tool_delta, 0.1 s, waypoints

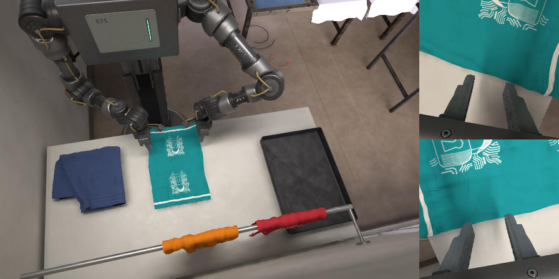R -204 1212 501, 13 98 -16, 17 -18 -97, 41. L 35 1212 549, -6 98 -20, -22 19 96, 38. Base. Camera 2089, 6 91 40, 100 -7 0

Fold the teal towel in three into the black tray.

R511519513507490498500 L511482513492490501500 B500500499
